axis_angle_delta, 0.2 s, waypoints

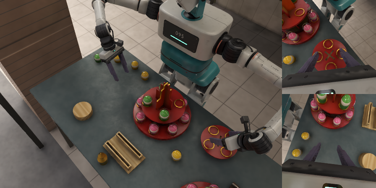R 385 -177 904, -2 40 -92, 100 6 1, 70. L 311 417 865, -25 -47 -85, -88 47 0, 90. Base. Camera 914 458 1832, -44 -40 -80, -68 73 0

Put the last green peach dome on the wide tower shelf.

right position: -1.2 -6.5 -1.0; rotation: -0.90 0.03 0.43 4.7
left position: 0.0 0.0 0.0; rotation: -0.07 0.71 0.70 0.1
base: 0.0 0.0 0.0
